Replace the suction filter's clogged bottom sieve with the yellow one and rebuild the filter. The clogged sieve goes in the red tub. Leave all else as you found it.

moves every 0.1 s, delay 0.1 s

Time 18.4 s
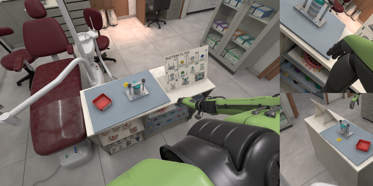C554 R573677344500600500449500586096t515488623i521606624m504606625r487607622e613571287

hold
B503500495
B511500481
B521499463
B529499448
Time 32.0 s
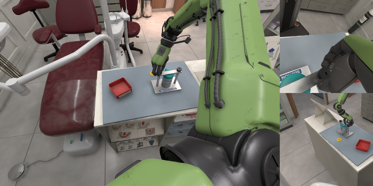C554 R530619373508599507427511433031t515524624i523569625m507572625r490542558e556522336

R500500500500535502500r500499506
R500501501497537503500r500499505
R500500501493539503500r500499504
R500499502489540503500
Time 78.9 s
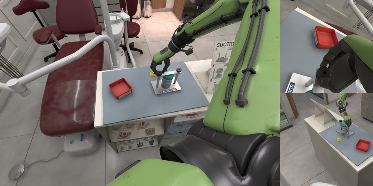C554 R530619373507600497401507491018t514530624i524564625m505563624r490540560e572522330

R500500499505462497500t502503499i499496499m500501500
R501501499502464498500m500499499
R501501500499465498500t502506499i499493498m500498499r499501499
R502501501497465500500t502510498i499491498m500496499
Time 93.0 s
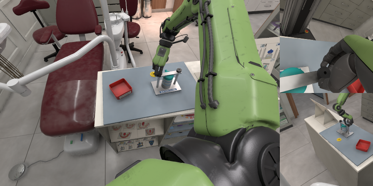C554 R530620373496600505462503407021t515529624i524566626m506564626r490542558e547527339

Rt502507498i499494498m500494497r500500501
Rt502509498i499493498m500493497r500500499
Rt502507498r500501497
Rt501505499i500495499m500495498r500500498
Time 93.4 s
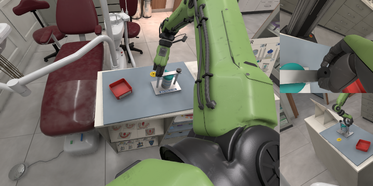C554 R530620373494600505467502405020t515530624i523565625m506564626r490542558e546528340

Rt500502500i500498500m500498500r500500501
R501500502500503499500t500499500i500501500m500501500
R501500501501511496500t500498500i500502500m500502500
R500501500501521493500t500496500i500503500m500503500r500500501
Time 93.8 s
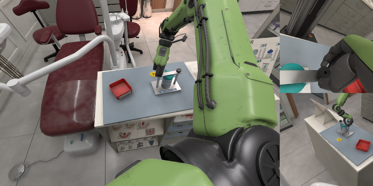C554 R530620373497600505461504408023t514528624i524567626m506566626r490542559e547527339

R499501500502528492500t500495500i500504500m500504500
R499500500503530494500t500495500i500505500m500507499r500499503
R499499500503530498500i500503499r500499505
R499500500503529501500t501498500i500501500m501503499r500499505
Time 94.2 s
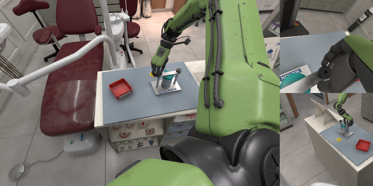C554 R530620373509599508427512433034t514523624i524572625m506573626r490541562e555523336

R500500500501526502500m501500500
R500499500500522502500r500499502
R499499500500513501500m500499500
hold
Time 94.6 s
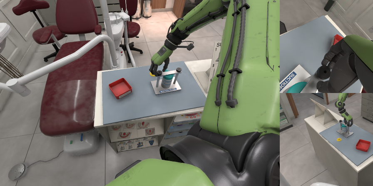C554 R529619373509599506409510459035t515522624i524572626m507573626r490540566e563521333

hold
hold
Rt500503501i500495500m500495500
Rt500504501i500494500
Rt500504500i500494500m500495500
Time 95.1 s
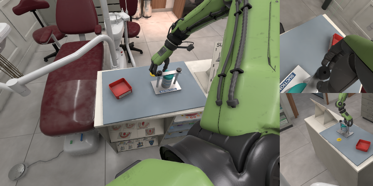C554 R529619373509599506409510459031t515523625i524570626m506570626r490540566e563521333

R500500500500499500500t500505500i500496500m500495500
Rt501512497i499494498m500495498r500500499
R500500500500498500500t502525491i498487495m499489495r500500497
Rt503527489i498485494m499488494
